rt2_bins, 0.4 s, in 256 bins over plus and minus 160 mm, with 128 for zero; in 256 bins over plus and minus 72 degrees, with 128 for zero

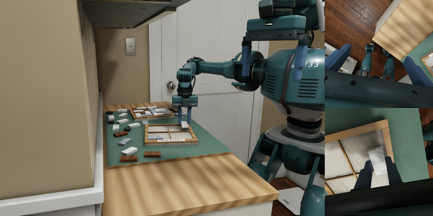R 288 -367 65, 0 0 -100, -80 60 0, 28. L 480 96 335, 0 0 -100, 0 -100 0, 110. Base. Camera 1024 361 398, -62 -74 -25, -77 64 -1

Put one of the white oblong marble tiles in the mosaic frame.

0 127 130 122 129 127 128 204 128 128 128 128 128 128 0 128 128 128
